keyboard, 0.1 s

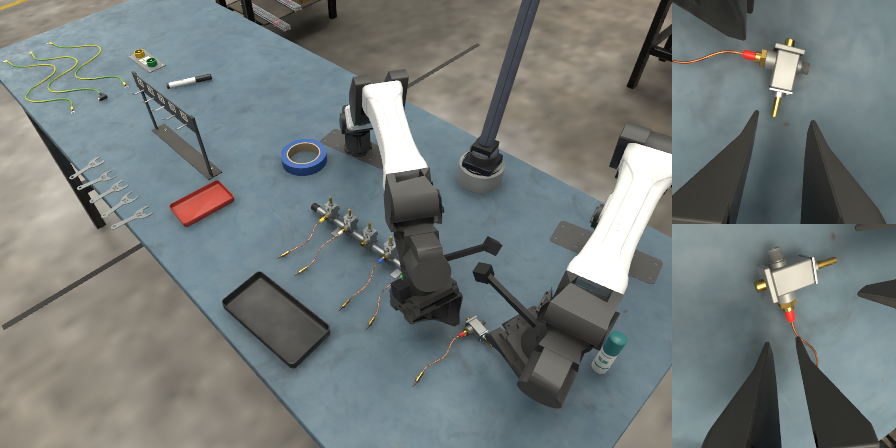R 150 768 480, 17 93 -33, 43 -37 -82, 18. L 219 758 442, -15 93 33, 86 -4 51, 36. Camera 814, -5 73 68, 100 7 0

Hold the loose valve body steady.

R> d1 f1 s2 L> a4 f9 w3
